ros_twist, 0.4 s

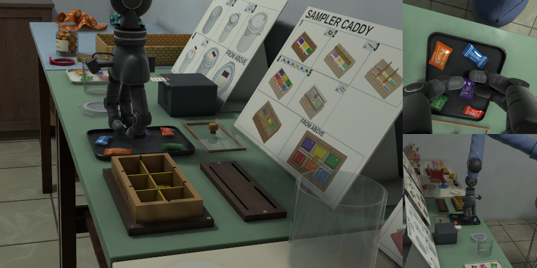R 618 39 19, 0 0 -100, -46 89 0, 14, tips 0 -22 159, 15 8 159, -15 20 161. Camera 735 -1021 390, 2 95 -32, 100 0 6

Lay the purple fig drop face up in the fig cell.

twist: {linear: {x: 0.041, y: -0.119, z: 0.059}, angular: {x: -0.64, y: -0.11, z: 1.01}}
gripper: {position: 0.000}
thumb: {thumb_x: 0.000, thumb_y: 0.000, thumb_z: 0.000}
index: {index_x: 0.000, index_y: 0.000, index_z: 0.000}
middle: {middle_x: 0.000, middle_y: 0.000, middle_z: 0.000}
